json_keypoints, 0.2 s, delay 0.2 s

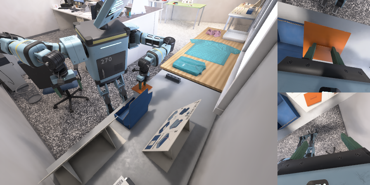R 298 -384 347, 0 0 -100, -1 -100 0, 110. L 362 111 163, 1 -7 -100, -25 97 -7, 49. Base. Camera 976 -380 860, -58 42 -70, 60 80 -1
{"right": {"points": [298.2, -383.6, 467.3, 298.7, -318.7, 347.2, 297.8, -448.7, 347.3]}, "left": {"points": [360.5, 119.4, 282.4, 353.3, 144.7, 160.3, 370.3, 78.0, 165.0]}, "base": [0.0, 0.0, 0.000]}

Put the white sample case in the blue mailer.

{"right": {"points": [298.2, -384.0, 467.2, 298.7, -318.9, 347.3, 297.9, -448.9, 347.2]}, "left": {"points": [392.4, 7.2, 288.4, 385.9, 29.2, 167.0, 400.7, -27.8, 170.2]}, "base": [0.0, 0.1, 0.000]}
